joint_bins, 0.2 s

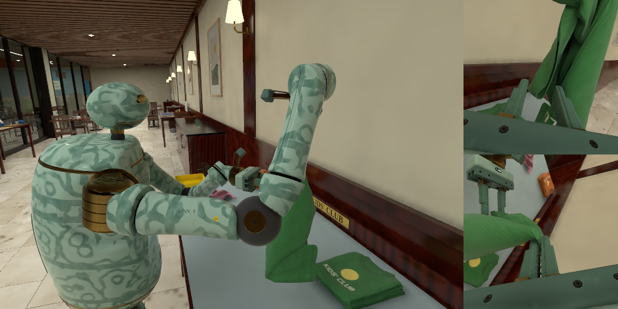R joints 89 31 -20 84 136 -121 -66, 540 -170 563, 30 81 -50, 17 47 87, 4. L joints 47 12 -48 116 24 -52 42, 529 -79 371, 71 -70 0, -70 -71 -1, 38. Torso joints 333. Base. Camera 167 -831 659, 27 93 -23, 96 -28 -3

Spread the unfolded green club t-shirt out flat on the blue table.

128 128 128 128 128 128 128 14 128 128 128 128 128 128 128 67 128 128 128 128
